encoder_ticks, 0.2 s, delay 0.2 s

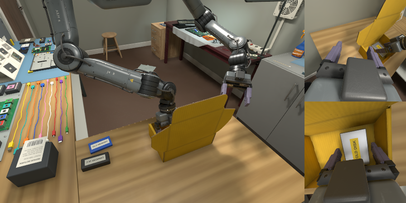R joints 35 14 -66 72 -31 -64 101, 524 -47 881, 42 -7 -91, -15 -99 0, 94. L joints 17 37 -24 81 -39 6 30, 595 202 1029, 59 -70 -40, -76 -65 1, 80. Torso joints 614. Base. Camera 847 -343 1437, -66 40 -64, 53 85 0
2442,2210,1296,2871,1696,1323,3200,94,2242,2474,1770,2969,1600,2118,2388,80,614,0,0,2048

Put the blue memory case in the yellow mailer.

2371,2215,1496,3019,1519,1169,3257,94,2242,2474,1770,2969,1601,2118,2388,80,614,0,0,2048
